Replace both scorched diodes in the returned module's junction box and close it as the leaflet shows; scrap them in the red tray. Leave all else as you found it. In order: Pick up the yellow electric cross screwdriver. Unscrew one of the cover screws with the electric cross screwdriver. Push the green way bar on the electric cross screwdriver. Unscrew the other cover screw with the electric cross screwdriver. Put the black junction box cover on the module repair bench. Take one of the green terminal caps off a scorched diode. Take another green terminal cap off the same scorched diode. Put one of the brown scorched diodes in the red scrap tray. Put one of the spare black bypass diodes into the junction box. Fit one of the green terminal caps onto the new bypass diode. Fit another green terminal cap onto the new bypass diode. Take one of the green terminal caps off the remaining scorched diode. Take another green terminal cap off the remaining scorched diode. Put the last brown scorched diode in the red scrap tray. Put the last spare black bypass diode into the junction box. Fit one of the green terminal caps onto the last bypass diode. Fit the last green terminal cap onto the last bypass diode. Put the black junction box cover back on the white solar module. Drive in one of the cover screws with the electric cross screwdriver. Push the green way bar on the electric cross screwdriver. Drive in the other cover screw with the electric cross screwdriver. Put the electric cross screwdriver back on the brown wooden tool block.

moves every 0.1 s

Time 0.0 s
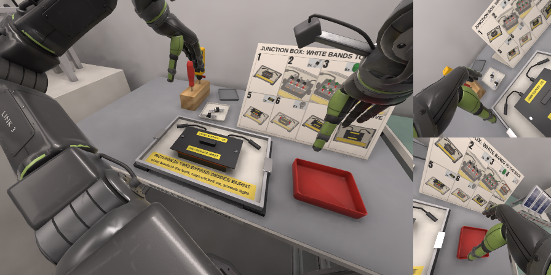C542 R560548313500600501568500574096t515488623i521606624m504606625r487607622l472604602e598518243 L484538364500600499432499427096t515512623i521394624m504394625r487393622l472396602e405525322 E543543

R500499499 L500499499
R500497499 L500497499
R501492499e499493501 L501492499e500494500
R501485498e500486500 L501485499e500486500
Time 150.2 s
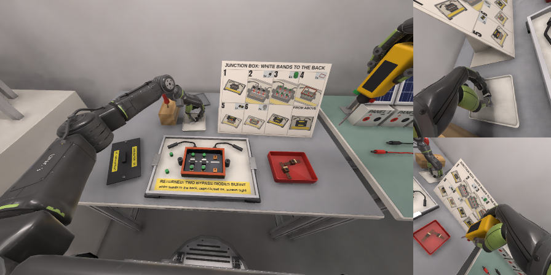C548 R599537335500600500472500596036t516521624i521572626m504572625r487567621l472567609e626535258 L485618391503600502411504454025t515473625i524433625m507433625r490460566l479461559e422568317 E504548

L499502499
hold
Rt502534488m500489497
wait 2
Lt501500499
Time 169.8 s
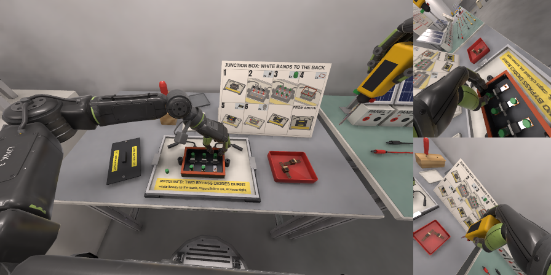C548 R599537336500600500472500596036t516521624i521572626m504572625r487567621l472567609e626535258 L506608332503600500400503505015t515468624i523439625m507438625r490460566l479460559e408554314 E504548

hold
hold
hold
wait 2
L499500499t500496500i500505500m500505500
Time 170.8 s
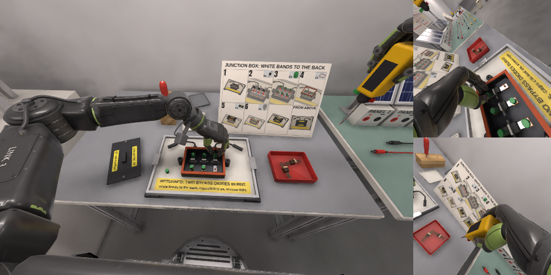C548 R599537335500600500472500596036t516521624i521572626m504572625r487567621l472567609e626535258 L506609332503600500400503505004t515464624i524445626m507444626r490460566l478461560e408555314 E504548

L499501499t500496500m500505500
L499501499t500494500
L499501499t500495498i500503499m499503499
L499502499t501491497i499505498m499505498r500500498l501499498
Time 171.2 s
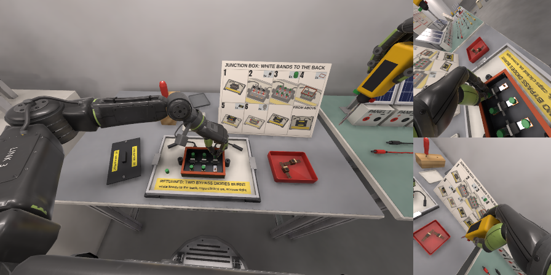C548 R599537335500600500472500596036t516521624i521572626m504572625r487567621l472567609e626535258 L506610332503600500400503505000t515460625i524449626m507449626r490460566l478461560e408555314 E504548

L499504499t501489495i499506497m499506497r500500497
L499505498t501489496i498506498l501500497
L499506498t501493498i499504499m500503499r500500497l500500498e502499501
L499506498t501493498r500500497l500500498
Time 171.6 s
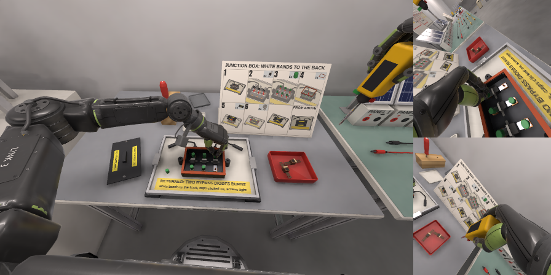C548 R599537336500600500472500596036t516521624i521572626m504572625r487567621l472567609e626535258 L506610332504600500400504505000t515459624i524451625m506451624r490460563l479461557e409555315 E504548

Ll500500498
Lr500499498l500499498
hold
hold
L499501498t501494498i499502499m500500499
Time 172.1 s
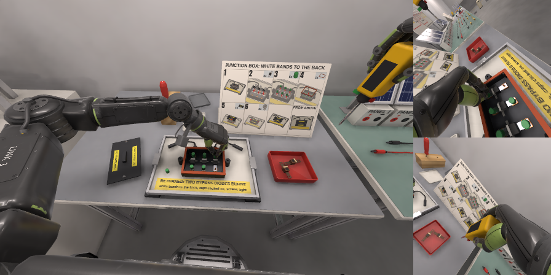C548 R599537336500600500472500596036t516521624i521572626m504572625r487567621l472567609e626535258 L506610332503600500400503505000t515459624i524451625m506452624r490459560l478459554e409555315 E504548

L499496498t500500499i501494501m500495500r500500502l500500502
L499492499t500507500i500494500m500489501l500500503
L498490499t500509501i499493500m500489501l500501505
L498493499t500508501i500491500r500500502l501502503
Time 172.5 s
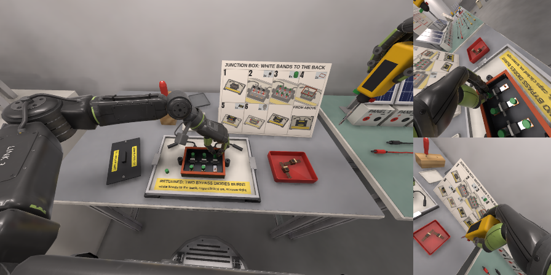C548 R599537336500600499472501596036t516521624i521572626m504572625r487567621l472567609e626535258 L506608331503600500400503505005t515464624i524445625m506442625r490459562l478460557e408554314 E504548

Li500493500l501501502
Lr500500502
Lr500500502l500500501
hold
Lr500500502
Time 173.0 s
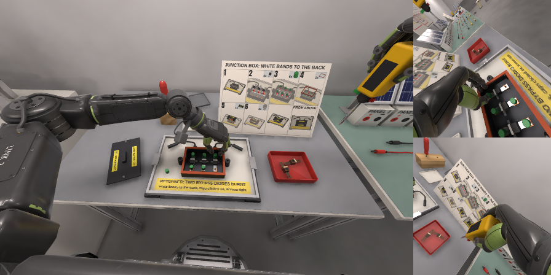C548 R599537335500600500472500596036t516521624i521572626m504572625r487567621l472567609e626535258 L506607332503600500400503505014t515468625i524439625m506439625r490459565l479461560e408553314 E504548

Lr500501501
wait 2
L496500499500500493500
L493502500500500487500
L492508500500500488500
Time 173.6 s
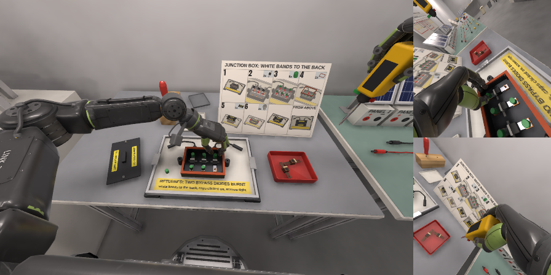C548 R599537335500600500472500596036t516521624i521572626m504572625r487567621l472567609e626535258 L505608332512599499401513505014t515468625i524439625m506439625r490460566l479461560e404557312 E504548

L495512500500500493500
L498512500
L499509500
hold
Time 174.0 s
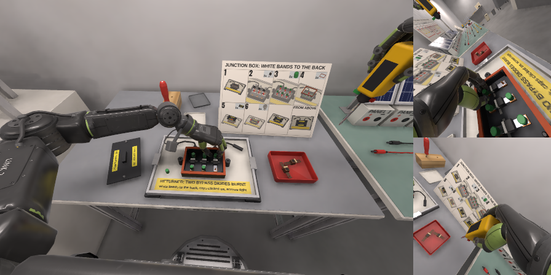C548 R599537336500600500472500596036t516521624i521572626m504572625r487567621l472567609e626535258 L505613332519598499402519505014t515468625i524438625m506439625r490460566l479461560e402563310 E504548

hold
hold
L499500499
hold
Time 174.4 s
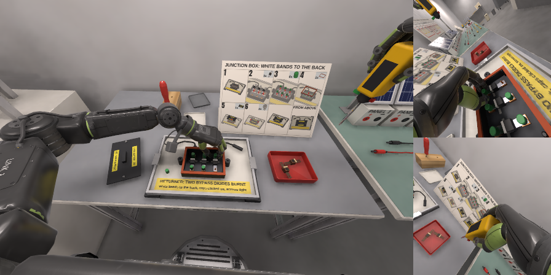C548 R599537336500600500472500596036t516521624i521572626m504572625r487567621l472567609e626535258 L505613332519598499402519505014t515468625i524438625m506439625r490460566l479461560e402563310 E504548

hold
L499501499
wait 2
Lt500495500i500505500m500505500
hold
Lt500495500i500503500m500505500
Lt500495500i500499500m500499500
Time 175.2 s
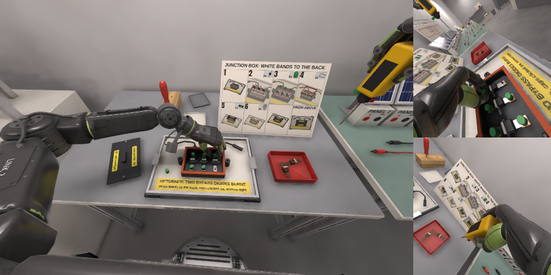C548 R599537336500600500472500596036t516521624i521572626m504572625r487567621l472567609e626535258 L505613332519598499402519505007t515464625i524441626m506442626r490460566l479461560e402563310 E504548

Lt500499499i499502499m500501499
Lt500493497i499506498m500504498r500500499l500500499
Lt501488495i498510497m500509497r500500497l501500497
Lt501484494i498511496m500510495
Lm499509496r500500497l501499497
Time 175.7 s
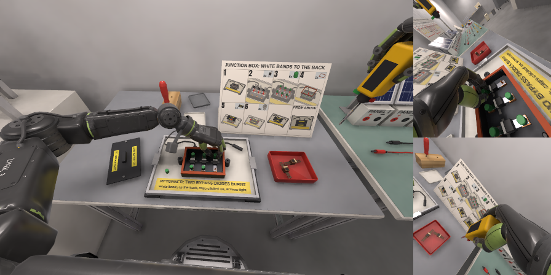C548 R599537336500600500472500596036t516521624i521572626m504572625r487567621l472567609e626535258 L505613332519598499402519505004t515461624i524442625m506443625r490460563l479461557e402563310 E504548

Lm499508496r500500497l501500497
Li498509497
Lt501488496i498508498m500507497r500500497l500500498
Lt502487495i498509497m500508497r500500497l500500498
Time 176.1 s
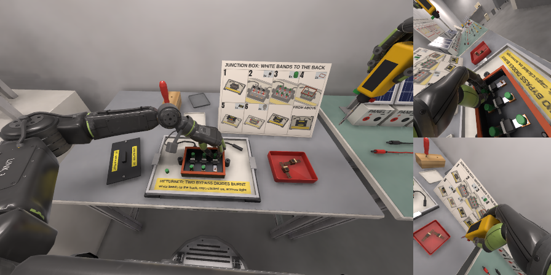C548 R599537336500600500472500596036t516521624i521572626m504572625r487567621l472567609e626535258 L505613332519598499402519505003t515461624i524442626m506443625r491460560l479461554e402563310 E504548

Lt502486495l500500498
Lm500508496r499499498l500499498
L499499499t501486495
hold
Lr500499499l500499499
Lt500491497i498507498m500506498
Lr500498499l500499499
hold
L498499499m500506497
Lt500495499i499504499m500503499
Lt501500500i500501500m500501500r500501500
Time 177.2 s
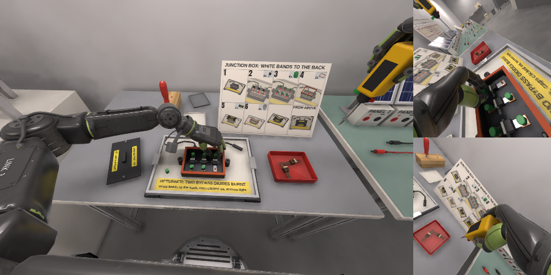C548 R599537336500600500472500596036t516521624i521572626m504572625r487567621l472567609e626535258 L505613332519598499402519505005t515462624i524442626m506442626r490458556l478458551e402563310 E504548

Lt500502500i500498500m500498500
Lt500504500i500496500m500496500
hold
hold
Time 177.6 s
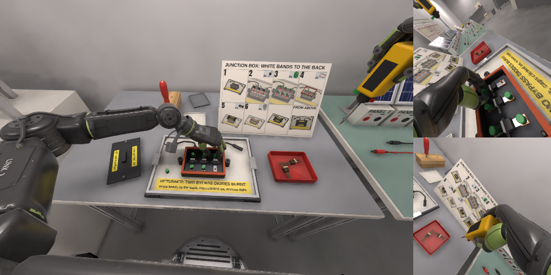C548 R599537336500600500472500596036t516521624i521572626m504572625r487567621l472567609e626535258 L504613332518598499402518505012t515465624i524438626m506440626r490459556l478458551e402563310 E504548

Lm500498500
Lm500498500
Lm500497500
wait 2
Lm500496501
L500497499
L500495499
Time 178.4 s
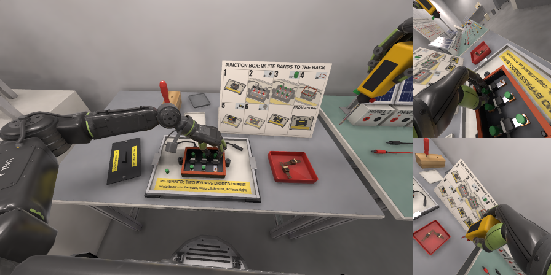C548 R599537335500600500472500596036t516521624i521572626m504572625r487567621l472567609e626535258 L505613332519598499402519505013t515466624i524437626m506437625r490459556l478458551e402563310 E504548

L500491499
L499487499t500501500i500500499m500501500r500501502l500501502
L500486498500500503500t500502500i500501499r500501506l500501503
Rt503534488 L503490497500500508500m501502499l501503504e512480509
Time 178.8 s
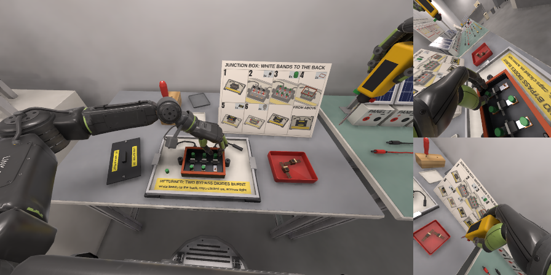C548 R599537335500600500472500596036t516521624i521572626m504572625r487567621l472567609e626535258 L505609332517599499402517505014t515467624i524438625m506437626r490460558l478459553e402560310 E504548

L505494497500500510500l501501505
L504497498500500509500r500500502
L502499498500500506500m500501500r500500502l500500503
L500499499501500503500r500500502
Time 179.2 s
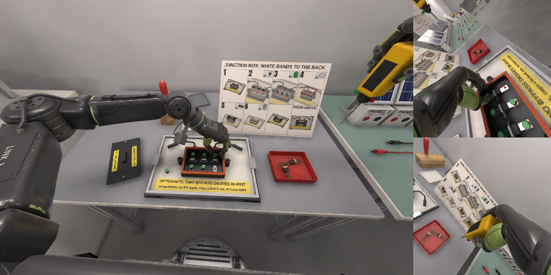C548 R599537336500600500472500596036t518521624i521572626m504572625r487567621l472567609e626535258 L506608331504600499400504505015t515468624i524438625m506438625r490460563l479461558e408554314 E504548

L498499499r500500502l500500502
Lr500500502
hold
hold
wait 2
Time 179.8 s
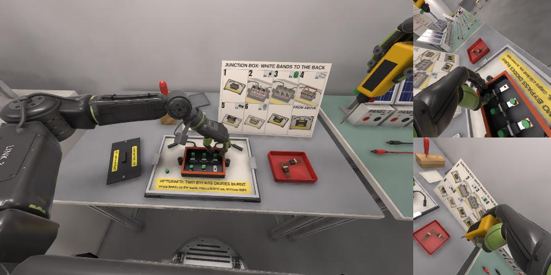C548 R599537336500600500472500596036t518521624i521572626m504572625r487567621l472567609e626535258 L506608331503600500400503505014t515468624i524438625m506439625r490460566l478461560e408553314 E504548

Rt500534489
hold
hold
hold
hold
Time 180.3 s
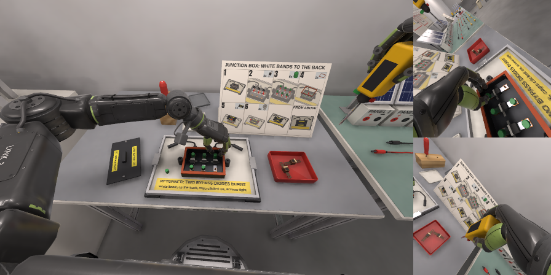C548 R599537335500600500472500596036t517521624i521572626m504572625r487567621l472567609e626535258 L506608331503600500400503505014t515468624i524438625m506439625r490460566l478461560e408553314 E504548

L499498499
hold
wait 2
L498500499t500496500i500505500m500504500
L498501499
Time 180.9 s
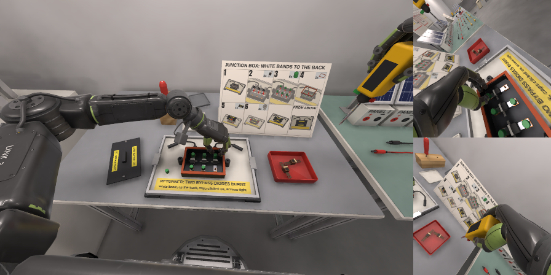C548 R599537335500600500472500596036t517521624i521572626m504572625r487567621l472567609e626535258 L506608331503600500400503505013t515467624i524439625m506440625r490460566l478461560e408553314 E504548

L499502499t500496500i500505500m500504500
L499502499t500496500i500505500m500504500
L499502499t500496500i500505500m500504500
L499501499t500496500i500506500m500504500
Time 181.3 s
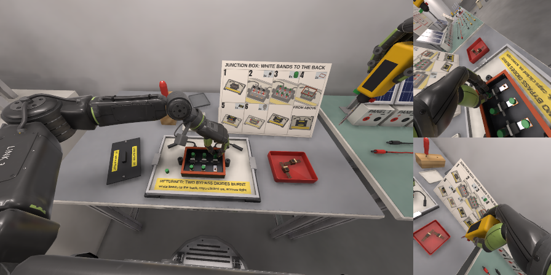C548 R599537335500600500472500596036t517521624i521572626m504572625r487567621l472567609e626535258 L506609331503600500400503505003t515462624i524445626m506444625r490460566l478461560e408554314 E504548

L499501499t500496500m500505500
L499501498t500499500i499502500m500501500
L499502498t500494498i499504498m500503499r500500499l501500499
L499503499t501489497i498506498m499505498r500500497l501500497
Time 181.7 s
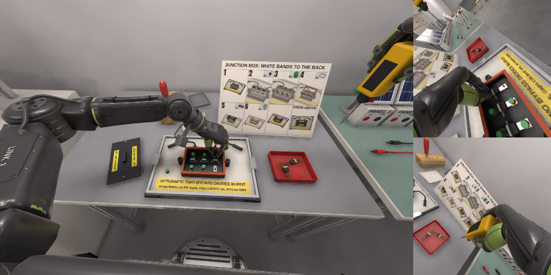C548 R599537335500600500472500596036t517521624i521572626m504572625r487567621l472567609e626535258 L506610331503600500400503505000t515459624i524449626m506448625r490460565l479461559e408554314 E504548

L499505499t501488496i499506498m499506498
L499506499t501493498i499504499m500503499r500500497
Lr500500497l500500498
Ll500500498
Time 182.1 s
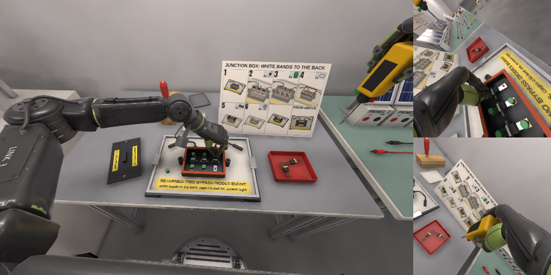C548 R599537336500600500472500596036t517521624i521572626m504572625r487567621l472567609e627535259 L506610332504600501400504505000t515458624i524450626m506450625r490460562l479461556e409555315 E504548

Lr500499498
L499506498l500499499
Ll500499499
hold
L499505498m500501499
L499501498t500497499i500497501m500498500r500500501l500500501
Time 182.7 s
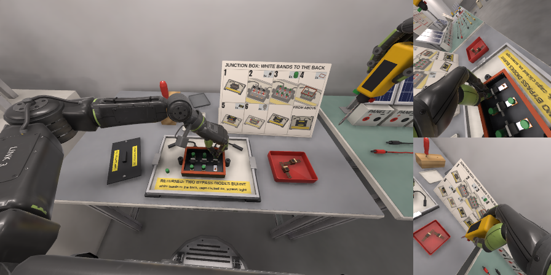C548 R599537336500600500472500596036t517521624i521572626m504572625r487567621l472567609e626535259 L506610332503600501400503505000t515458624i524451625m507450624r490459560l479460554e409555315 E504548

L499496498t500504500i501493501m500493501r500501503l500500503
L499492499t500509500i501490501m500490501r500502504
L499490499t500509500i500490500m500491500
L498493499i500493499r500500502l500500502
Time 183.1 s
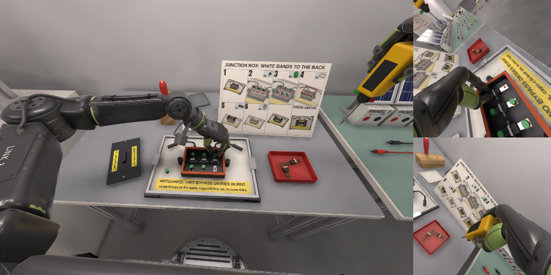C548 R599537335500600500472500596036t517521624i521572626m504572625r487567621l472567609e626535258 L506608331503600500400503505010t515466624i524442627m507440625r491461564l478460557e408554314 E504548

Lt500503500i500495498m500498500r500500502
Li500497499
Lr500499502l501501501
hold
hold
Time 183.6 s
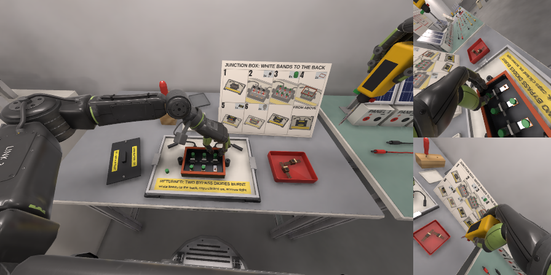C548 R599537335500600500472500596036t517521624i521572626m504572625r487567621l472567609e626535258 L506607331503600500400503505014t515468624i524439625m507439625r491460566l479461559e408554314 E504548

hold
L496500500499500493500
L493502501499500487500
L492508501500500489500
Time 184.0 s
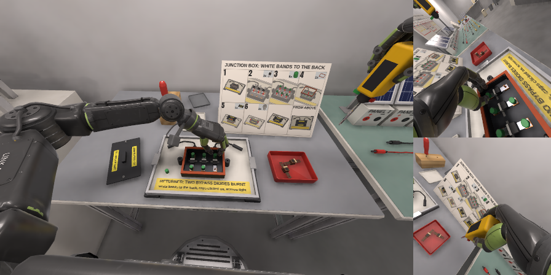C548 R599537336500600500472500596036t517521624i521572626m504572625r487567621l472567609e626535258 L505608332515599499401515505014t515468624i524439625m507439625r491460566l479461559e404558312 E504548

Rt500534488m500488495 L495513501500500493500
L498512500
L500508499
L500504499
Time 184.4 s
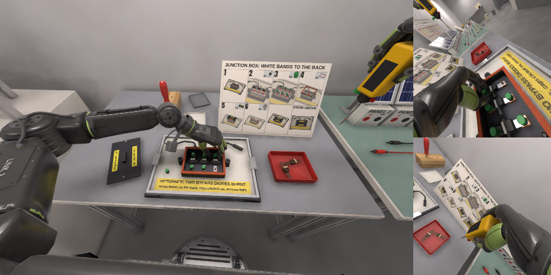C548 R599537336500600500472500596036t516521624i521572626m504572625r487567621l472567609e626535258 L505613332519598499402519505014t515468624i524438625m507439625r491460566l479461559e402563310 E504548

hold
L498500499
hold
Lt500495500i500505500m500504500
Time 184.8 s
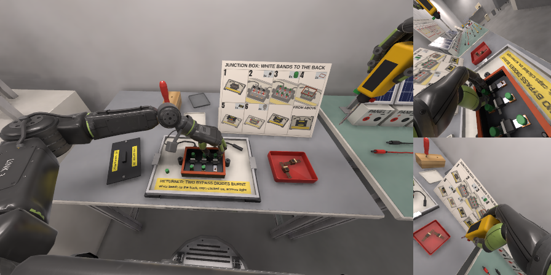C548 R599537336500600500472500596036t516521624i521572626m504572625r487567621l472567609e626535258 L505613332519598499402519505014t515468624i524439625m507438625r491460566l479461559e402563310 E504548

hold
Lt500495500i500506500m500505500
Lt500496500i500500499m500499500
Lt500500499i499502500m500501500
Lt501494498i499505498m499504498r499500499
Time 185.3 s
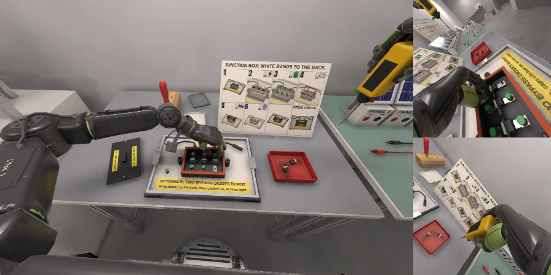C548 R599537336500600500472500596036t516521624i521572626m504572625r487567621l472567609e626535258 L505613332519598499402519505007t515463624i524441626m507440626r491460566l479461559e402563310 E504548

Lt501488496i498509497m499508497r499500497l500500497
Lt502484494i498511496m499510496
Li498509497r500500497
Lt501488496i498508498m500507497r500500497l501500498
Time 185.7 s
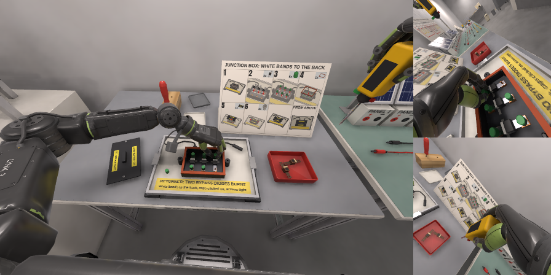C548 R599537336500600500472500596036t516521624i521572626m504572625r487567621l472567609e626535258 L505613332519598499402519505003t516461623i524443625m506442625r490460563l479460557e402563310 E504548

Lt500491497i499507498m500505498l501499498
Lr500500497l501499498
Lt500489496i498508497m500506497r500500497l500500498
Lt500488496m500507497l500500498
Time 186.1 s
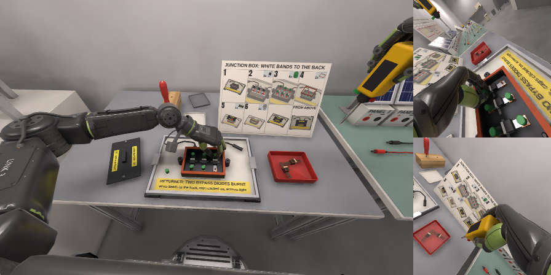C548 R599537336500600500472500596036t516521624i521572626m504572625r487567621l472567609e626535258 L505613332519598499402519505003t515461624i524443626m506442625r490460560l479460554e402563310 E504548

L499498499i498508497m500508497r500499497l500500498
Lt501486495i498509497l500499498
L499497499t501485494m500509496
Li498509497r500499499l500499499
hold
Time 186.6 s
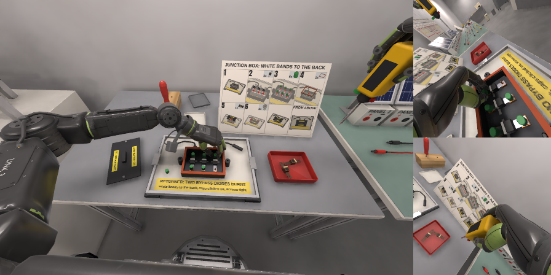C548 R599537335500600500472500596036t516521624i521572626m504572625r487567621l472567609e626535258 L505613332519598499402519505003t515461624i525444626m507442626r490459557l478458551e402563310 E504548

hold
Lt500492497i499505498m500505498
L498498499t500499500i500499500m499500500
Lt500502500i500497500m500498500
Lt500504500i500496500m500496500
Li500497500
Li499498500m500498500
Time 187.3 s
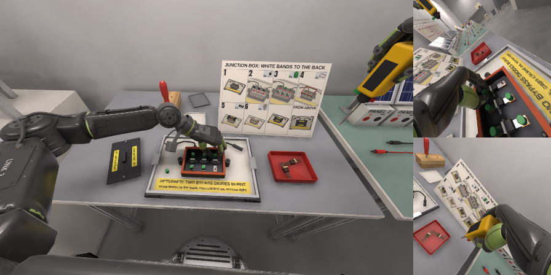C548 R599537335500600500472500596036t516521624i521572626m504572625r487567621l472567609e626535258 L505613332519598499402519505011t515465624i525440626m506438626r490459557l478458551e402563310 E504548

hold
Lt500501500i499498499r500501502l500501501
Lt500502500i500499499m500501499r500501504l501503503
Li500499500r500501504
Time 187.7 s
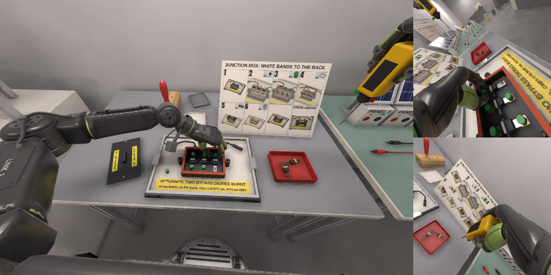C548 R599537336500600500472500596036t516521624i521572626m504572625r487567621l472567609e626535258 L505613332519598499402519505014t515467624i524438625m506438625r490460560l479461553e402563310 E504548

L499497499r500501503l500501504e501496501
L499494499i500501500r500500502e501495501
L499490498i500501500r500500502l500500503e500493501
L497487498r500500502l500500503
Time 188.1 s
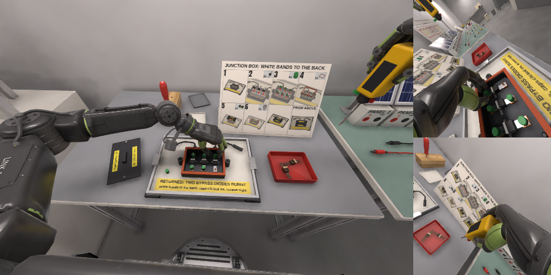C548 R599537335500600500472500596036t516521624i521572626m504572625r487567621l472567609e626535258 L505611332519598499402519505014t515467624i524438625m506438625r490460562l478461556e402561310 E504548

L488487495r500500502l501500502
L474491491r500500502l501500502
L459497486t500501501r500500502
L448499482l500500501
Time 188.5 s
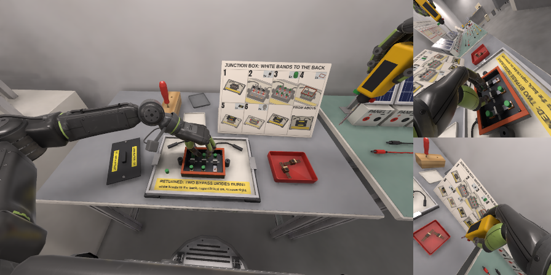C548 R599537335500600500472500596036t516521624i521572626m504572625r487567621l472567609e626535258 L492607328519598499402519505015t515468624i524438626m506438625r490460565l479461559e392560304 E504548

L442500480500501500500
L441500479e461497454
L446500481e468493456
L454500484
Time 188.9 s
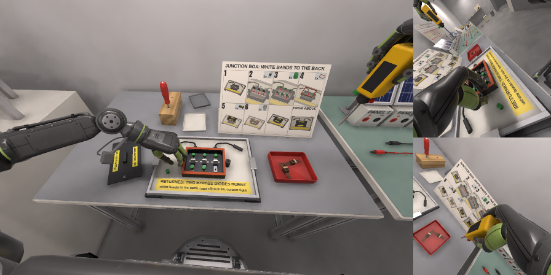C548 R599537336500600500472500596036t516521624i521572626m504572625r487567621l472567609e627536258 L469608320519598499402519505015t515468625i524438626m506438625r490460565l479461560e376559284 E504548

L467503488
L482507493
L493507498
L498503500
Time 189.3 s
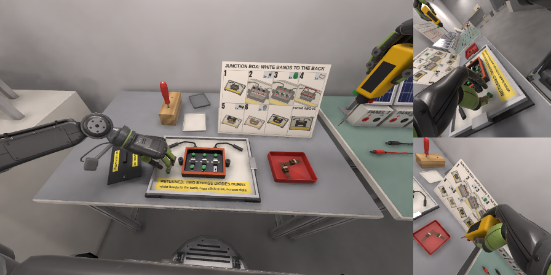C548 R599538336500600500472500596036t516521624i521572626m504572625r487567621l472567609e627536258 L462610318519598499402519505015t515468625i524438626m506438625r490460565l479461560e371559276 E504548

hold
hold
L499499498
hold
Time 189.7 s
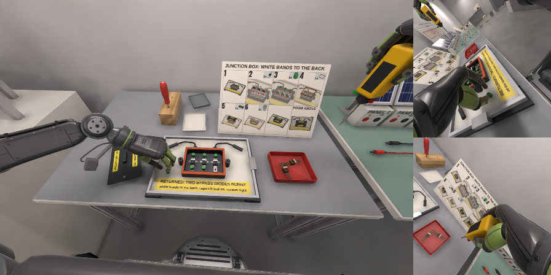C548 R599538336500600500472500596036t516521624i521572626m504572625r487567621l472567609e627536258 L462610318519598499402519506015t515468625i524438626m506438625r490460565l479461560e371559276 E504548

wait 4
L500499500
hold
hold
hold
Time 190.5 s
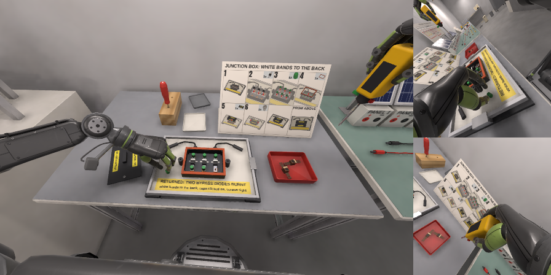C548 R599538336500600500472500596036t516521624i521572626m504572625r487567621l472567609e627536258 L462610318519598499402519506015t515468625i524438626m506438625r490460565l479461560e371559276 E504548

Rt499534489m500489497r501496499 L500508499t500502500i500498500m500498500
L501515499
L500515499
L499510500
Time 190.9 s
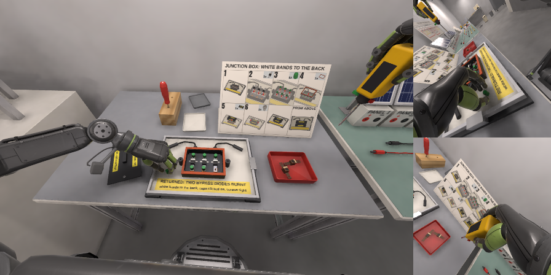C548 R599538336500600500472500596036t515521624i521571626m503572625r488567622l472567609e627536258 L462616318519598499402519505019t515470625i524436626m506436625r490460565l479461560e372561277 E504548

L499504499
hold
Lt500501500
Rt501534488
Lt500495500i500506500m500505500
hold
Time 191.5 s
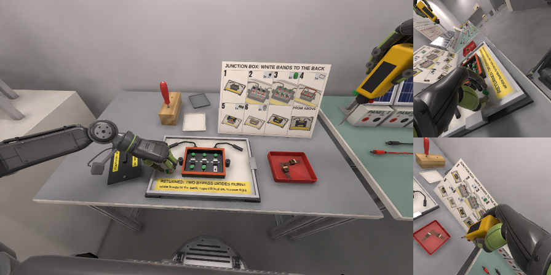C548 R599538336500600500472500596036t515521624i521571626m503572625r488567622l472567609e627536258 L462616318519598499402519505018t515469624i524437626m506436625r490460565l479461560e372561277 E504548

Li500506500m500505500
Lt500496500i500506500m500505500
Lt500501500i500502499m500505500
Lm500505500
